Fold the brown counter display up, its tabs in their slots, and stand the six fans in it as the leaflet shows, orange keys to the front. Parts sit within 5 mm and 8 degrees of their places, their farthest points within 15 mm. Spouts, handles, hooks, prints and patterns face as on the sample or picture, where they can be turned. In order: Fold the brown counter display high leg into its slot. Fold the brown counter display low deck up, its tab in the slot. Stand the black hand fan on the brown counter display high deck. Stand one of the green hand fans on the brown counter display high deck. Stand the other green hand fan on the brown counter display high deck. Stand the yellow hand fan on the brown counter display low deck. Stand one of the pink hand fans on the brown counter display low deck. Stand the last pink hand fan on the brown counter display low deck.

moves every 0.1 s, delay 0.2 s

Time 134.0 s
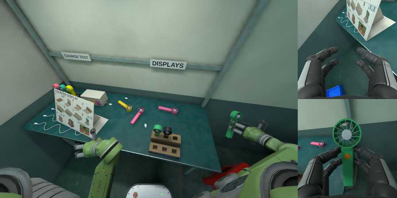C545 R638644335486548587598520505023t518481646i518520646m482520645r482481646e576624252 L413642300423557527560553560045t518530647i518469647m482469647r482531647e443648221

hold
B501502500
B502508498
B504517495
B506527492
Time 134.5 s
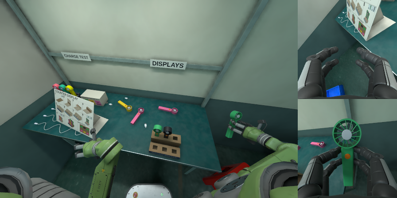C545 R637644335486548587598521505023t518481646i518520646m482520645r482481646e574624252 L413642300423557527560553560045t518530647i518469647m482469647r482531647e442648221

B508536490
B510544488
B512551486
B514557484
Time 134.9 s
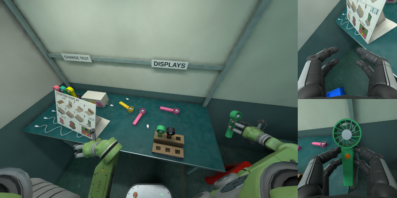C545 R637644335486548587598521505023t518481646i518520646m482520645r482481646e571624252 L412642300423557527560553560045t518530647i518469647m482469647r482531647e440648221

B515562482
B516566481
B517569481
B518571480
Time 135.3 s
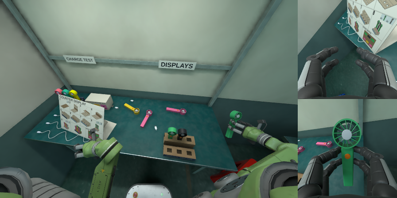C545 R637644335486548587598520505023t518481646i518520646m482520645r482481646e572624252 L413642300423557527560553560045t518530647i518469647m482469647r482531647e439648222

B518571480
B517570480
B516567481
B515564482
